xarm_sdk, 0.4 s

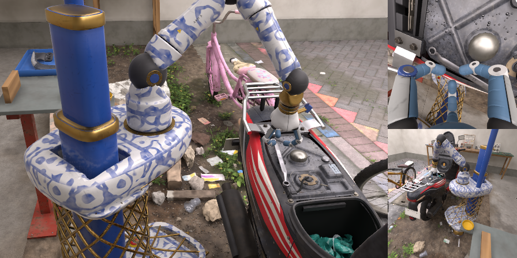R 351 -305 58, 21 18 -96, -74 -61 -27, 29, tips 0 -22 132, 19 11 132, -20 11 132. Base. Camera -672 -775 705, 68 55 -49, 64 -76 3
arm.set_servo_cartesian([351.1, -305.0, 57.9, -164.1, 0.3, -50.5])
arm.set_gripper_position(173)
arm.move_thumb(0.0, -22.4, 132.4)
arm.move_index(19.4, 11.2, 132.3)
arm.move_middle(-19.5, 11.2, 132.2)
base.move(0.0, 0.0, 0.0)

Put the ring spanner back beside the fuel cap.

arm.set_servo_cartesian([351.1, -304.6, 78.5, -164.0, 0.3, -50.4])
arm.move_thumb(0.0, -22.0, 132.2)
arm.move_index(18.7, 11.0, 132.4)
arm.move_middle(-18.8, 11.1, 132.3)
